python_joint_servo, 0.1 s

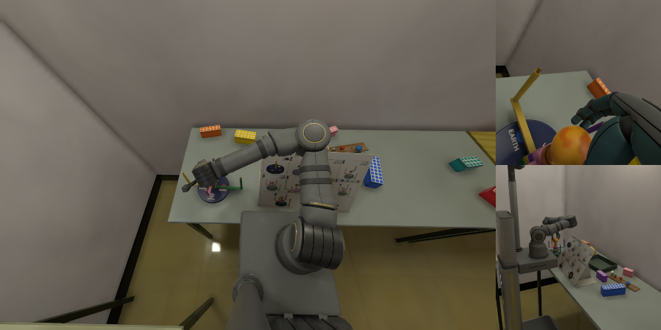R joints 10 73 85 124 64 -79 -82, 323 339 139, 0 0 -100, 93 37 0, 51, tips 0 7 102, 20 69 106, 5 73 105. Torso joints 576. Base. Camera 8 161 752, 52 1 -86, 2 -100 0
arm.servo_j([0.168, 1.270, 1.486, 2.157, 1.122, -1.381, -1.424])
arm.gripper.move(0.051)
arm.move_thumb(0.000, 0.007, 0.102)
arm.move_index(0.020, 0.069, 0.106)
arm.move_middle(0.005, 0.073, 0.105)
torso.move(0.576)
base.move(0.000, 0.000, 0.000)

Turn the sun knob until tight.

arm.servo_j([0.196, 1.243, 1.540, 2.159, 1.174, -1.389, -1.463])
arm.gripper.move(0.060)
arm.move_thumb(0.011, 0.002, 0.104)
arm.move_index(0.019, 0.074, 0.106)
arm.move_middle(0.004, 0.075, 0.105)
